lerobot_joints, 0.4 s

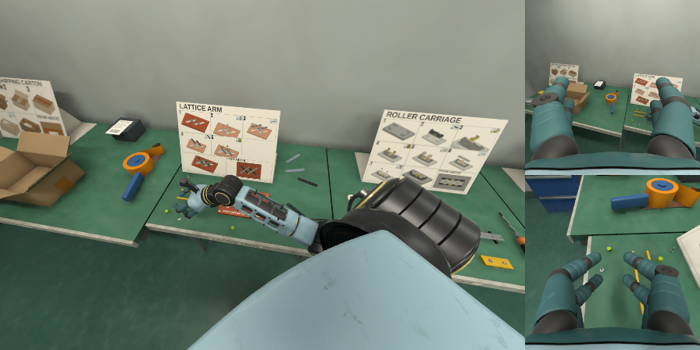R joints 5 11 -25 109 25 -54 76, 521 -24 95, 63 53 -57, 65 -76 0, 28, tips 19 -22 131, 19 22 131, -19 23 131, -19 -23 131. L joints 15 47 59 126 -78 87 -99, 377 376 540, 84 -54 -7, -55 -84 -1, 112, tips 19 66 131, 19 -66 131, -19 -66 131, -19 66 131. Torso joints 714. Base. Head -38 51. Camera 112 -46 628, 49 -39 -78, -62 -78 0
{"right_j1.pos": 4.6, "right_j2.pos": 11.5, "right_j3.pos": -24.9, "right_j4.pos": 109.1, "right_j5.pos": 24.9, "right_j6.pos": -53.9, "right_j7.pos": 76.0, "right_grip.pos": 25, "right_thumb_x.pos": 18.6, "right_thumb_y.pos": -22.1, "right_thumb_z.pos": 131.3, "right_index_x.pos": 18.6, "right_index_y.pos": 22.3, "right_index_z.pos": 131.2, "right_middle_x.pos": -18.6, "right_middle_y.pos": 22.6, "right_middle_z.pos": 131.4, "right_ring_x.pos": -18.6, "right_ring_y.pos": -22.6, "right_ring_z.pos": 131.3, "left_j1.pos": 14.8, "left_j2.pos": 46.6, "left_j3.pos": 58.9, "left_j4.pos": 125.7, "left_j5.pos": -77.6, "left_j6.pos": 87.3, "left_j7.pos": -98.8, "left_grip.pos": 100, "left_thumb_x.pos": 18.6, "left_thumb_y.pos": 66.1, "left_thumb_z.pos": 131.0, "left_index_x.pos": 18.6, "left_index_y.pos": -66.2, "left_index_z.pos": 131.0, "left_middle_x.pos": -18.6, "left_middle_y.pos": -66.2, "left_middle_z.pos": 131.0, "left_ring_x.pos": -18.6, "left_ring_y.pos": 66.2, "left_ring_z.pos": 131.0, "t1.pos": 713.6, "forward.pos": 0.0, "left.pos": 0.0, "turn_left.pos": 0.0, "pan.pos": -38.4, "tilt.pos": 51.1}

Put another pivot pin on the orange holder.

{"right_j1.pos": 8.6, "right_j2.pos": 5.0, "right_j3.pos": -29.2, "right_j4.pos": 97.1, "right_j5.pos": 21.7, "right_j6.pos": -47.7, "right_j7.pos": 74.5, "right_grip.pos": 26, "right_thumb_x.pos": 18.6, "right_thumb_y.pos": -22.1, "right_thumb_z.pos": 131.3, "right_index_x.pos": 18.6, "right_index_y.pos": 21.8, "right_index_z.pos": 131.2, "right_middle_x.pos": -18.6, "right_middle_y.pos": 22.7, "right_middle_z.pos": 131.3, "right_ring_x.pos": -18.6, "right_ring_y.pos": -23.2, "right_ring_z.pos": 131.3, "left_j1.pos": 14.8, "left_j2.pos": 46.5, "left_j3.pos": 58.9, "left_j4.pos": 125.8, "left_j5.pos": -77.5, "left_j6.pos": 87.3, "left_j7.pos": -98.8, "left_grip.pos": 100, "left_thumb_x.pos": 18.6, "left_thumb_y.pos": 66.1, "left_thumb_z.pos": 131.0, "left_index_x.pos": 18.6, "left_index_y.pos": -66.2, "left_index_z.pos": 131.0, "left_middle_x.pos": -18.6, "left_middle_y.pos": -66.2, "left_middle_z.pos": 131.0, "left_ring_x.pos": -18.6, "left_ring_y.pos": 66.2, "left_ring_z.pos": 131.0, "t1.pos": 713.6, "forward.pos": 0.0, "left.pos": 0.0, "turn_left.pos": 0.0, "pan.pos": -38.4, "tilt.pos": 51.1}
